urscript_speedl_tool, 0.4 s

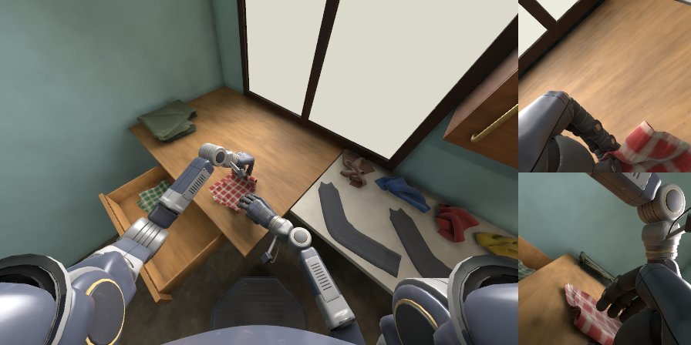R -57 616 296, -53 71 47, -53 -70 47, 37, tips 15 21 124, 21 72 125, 4 73 125, -13 73 121, -28 75 109. L -51 605 467, 4 100 4, -71 6 -71, 0, tips 15 -33 124, 24 -48 125, 7 -47 125, -10 -43 56, -22 -42 51. Base. Head 0 52. Camera 1408, 0 79 62, 100 0 0

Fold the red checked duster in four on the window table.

speedl(in_tool([0.000, 0.004, 0.006, 0.00, 0.00, 0.00]), a=5) # right
rq_move(158) # right
set_thumb([0.000, 0.000, 0.000]) # right
set_index([0.000, 0.000, 0.000]) # right
set_middle([0.000, 0.000, 0.000]) # right
set_ring([0.000, 0.000, 0.000]) # right
set_little([0.000, 0.000, 0.000]) # right
speedl(in_tool([0.000, 0.000, 0.000, 0.00, 0.00, 0.00]), a=5) # left
rq_move(255) # left
set_thumb([0.000, 0.000, 0.000]) # left
set_index([0.000, 0.000, 0.000]) # left
set_middle([0.000, 0.000, 0.000]) # left
set_ring([0.000, 0.000, 0.000]) # left
set_little([0.000, 0.000, 0.000]) # left
set_base([0.000, 0.000, 0.000])
set_head([0.00, 0.00])
